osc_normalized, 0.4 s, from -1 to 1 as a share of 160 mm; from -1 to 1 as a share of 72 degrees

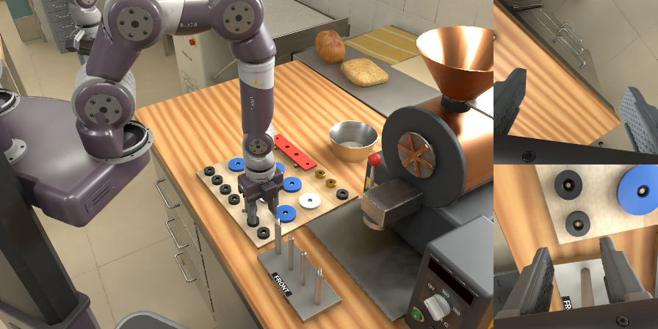R 229 -405 98, -1 1 -100, 82 -57 -1, 47. L 335 100 316, 0 0 -100, 0 100 0, 94. Base. Camera -425 -744 847, 68 38 -63, 44 -89 -7

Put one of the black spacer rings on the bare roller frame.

[0.035, 0.018, -0.288, 0.000, 0.000, 0.000, -0.01, 0.000, 0.000, 0.000, 0.000, 0.000, 0.000, -1.00, 0.000, 0.000, 0.000]
